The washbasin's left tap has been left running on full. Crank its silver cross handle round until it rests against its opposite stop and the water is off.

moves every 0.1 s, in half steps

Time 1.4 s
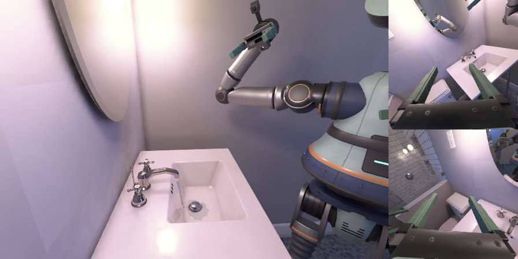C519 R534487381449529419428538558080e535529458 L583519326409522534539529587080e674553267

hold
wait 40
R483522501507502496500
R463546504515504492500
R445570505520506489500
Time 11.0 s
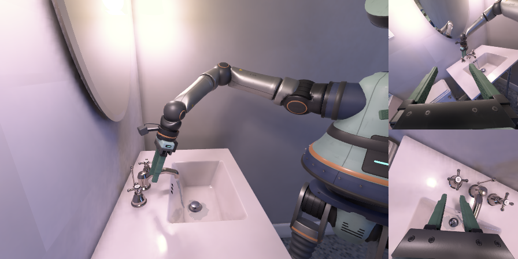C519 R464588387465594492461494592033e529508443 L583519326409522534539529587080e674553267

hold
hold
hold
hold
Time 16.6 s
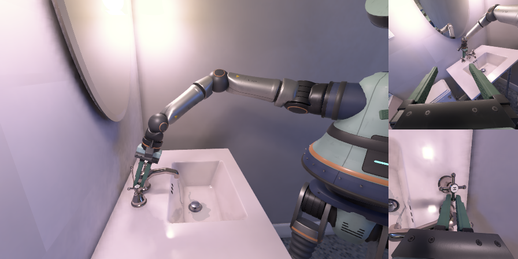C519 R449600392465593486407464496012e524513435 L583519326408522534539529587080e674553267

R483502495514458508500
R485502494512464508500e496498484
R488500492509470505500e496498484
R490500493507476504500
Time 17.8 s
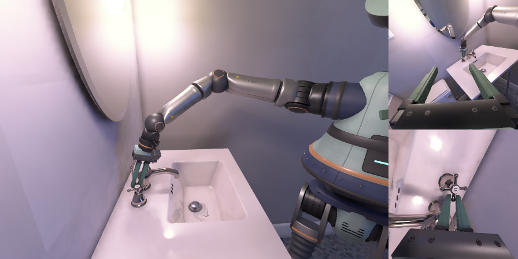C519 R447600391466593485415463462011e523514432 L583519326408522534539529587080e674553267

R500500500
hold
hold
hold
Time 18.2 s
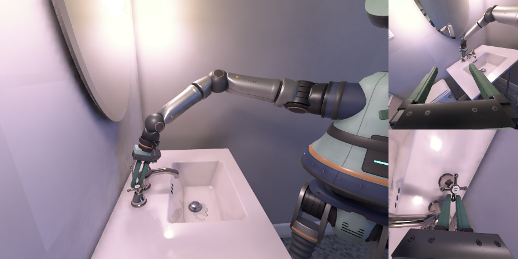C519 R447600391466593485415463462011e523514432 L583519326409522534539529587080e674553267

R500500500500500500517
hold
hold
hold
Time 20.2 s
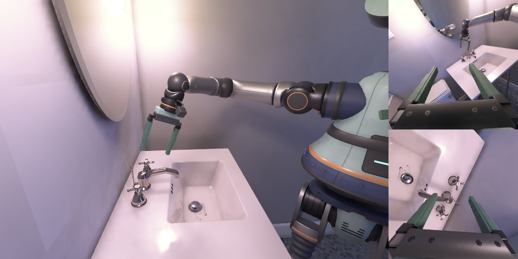C519 R466567394464592484416461462080e534522457 L583519326409522534539529587080e674553267

hold
hold
hold
hold
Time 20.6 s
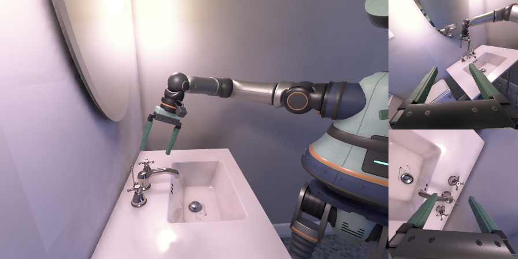C519 R466567394464592484416461462080e534522457 L583519326409522534539529587080e674553267

hold
hold
hold
hold
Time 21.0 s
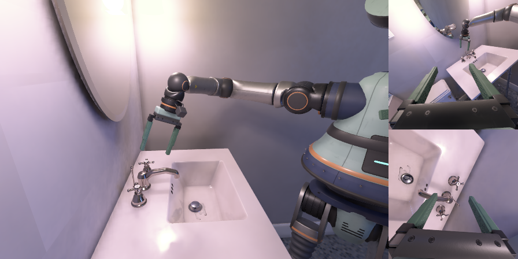C519 R466567394464592484416461462080e534522457 L583519326409522534539529587080e674553267

hold
hold
hold
hold
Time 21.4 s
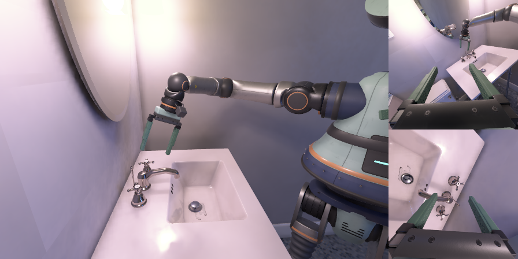C519 R466567394464592484416461462080e534522457 L583519326409522534539529587080e674553267

hold
hold
hold
hold
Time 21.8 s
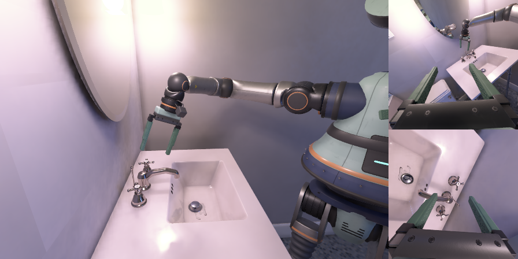C519 R466567394464592484416461462080e534522457 L583519326409522534539529587080e674553267

done
